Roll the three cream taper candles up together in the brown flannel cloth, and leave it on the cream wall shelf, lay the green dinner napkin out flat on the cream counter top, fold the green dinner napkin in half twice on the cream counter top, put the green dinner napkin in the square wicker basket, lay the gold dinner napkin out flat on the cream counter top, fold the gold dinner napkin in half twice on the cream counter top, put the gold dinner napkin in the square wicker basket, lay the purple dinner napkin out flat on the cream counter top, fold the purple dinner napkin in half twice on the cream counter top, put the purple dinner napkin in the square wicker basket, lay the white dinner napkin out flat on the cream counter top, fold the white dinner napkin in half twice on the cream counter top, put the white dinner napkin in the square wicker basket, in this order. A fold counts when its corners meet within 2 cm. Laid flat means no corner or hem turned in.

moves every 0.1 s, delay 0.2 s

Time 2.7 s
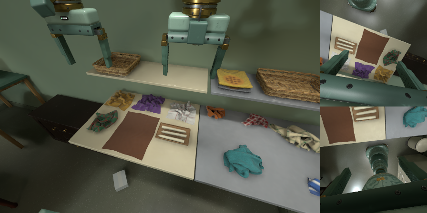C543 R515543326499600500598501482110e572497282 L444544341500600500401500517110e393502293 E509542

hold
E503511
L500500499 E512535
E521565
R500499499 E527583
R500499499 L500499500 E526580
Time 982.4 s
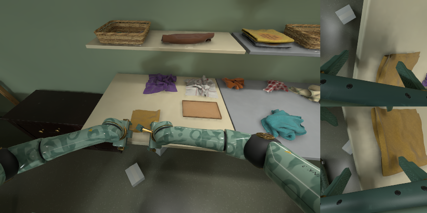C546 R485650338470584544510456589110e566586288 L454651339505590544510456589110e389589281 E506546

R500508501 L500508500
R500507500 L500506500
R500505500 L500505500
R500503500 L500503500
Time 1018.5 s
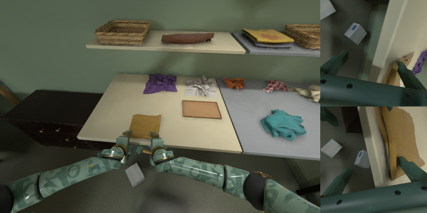C546 R486659332473567569508430571110e566606268 L455660334508571570507430571110e390602262 E506546

R500504497512500499500 L499505496511499499500
R500504496510500499500 L500505495510499499500
R500503495509500499500 L500504494509500499500
R499503494509500499500 L499504494508500499500
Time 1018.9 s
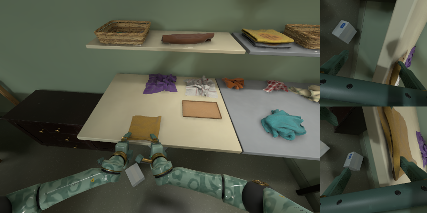C546 R486661331474555580506419558110e564609263 L455661333508558581506418558110e391605256 E506546

R499503494509500500500 L499504494508500500500
R499502494508500500500 L499504494508500500500
R500502494507500499500 L499503493507500499500
R500501494506500499500 L499503493505500499500
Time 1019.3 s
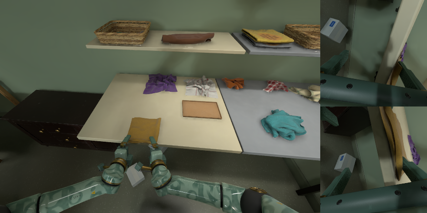C546 R485662329474544586505411546110e563612259 L454662331509546588505411546110e392607251 E506546

R499501495505500500500 L500503493504500500500
R499501495504501500500 L500503493504500500500
R499501494504501500500 L499503493503500499500
R500501495504500500500 L499502495503500499500
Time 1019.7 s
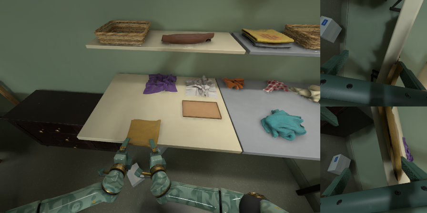C546 R485663327475536590504408538110e561613257 L454663328510538592504408538110e393608248 E506546

L499502496502499500500
R500500499501500500500
hold
hold
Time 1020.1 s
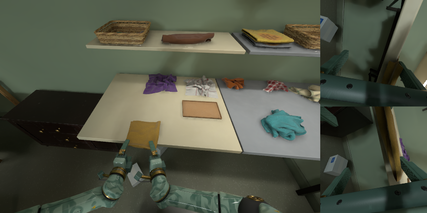C546 R485663325475532591504406534110e560614255 L454663327510533594503406533110e394609246 E506546

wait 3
R500500499 L499502498
R500500498 L499502497
R500500497 L499502496
R500500497 L499501496
